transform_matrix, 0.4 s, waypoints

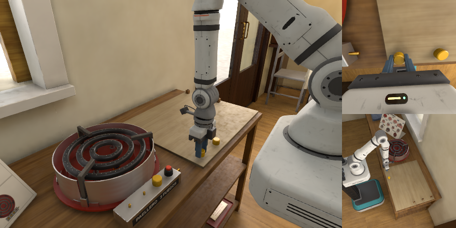R 389 -3 40, 0 0 -100, -2 -100 0, 29. Base. Camera 96 593 535, 52 -72 -46, -81 -59 0
matrix: 1.000 -0.024 0.000 0.389 -0.024 -1.000 0.000 -0.003 0.000 0.000 -1.000 0.040; gripper: 0.029
base: 0.000 0.000 0.000

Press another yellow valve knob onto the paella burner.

matrix: 1.000 -0.023 0.000 0.392 -0.023 -1.000 0.000 0.036 0.000 0.000 -1.000 0.102; gripper: 0.000
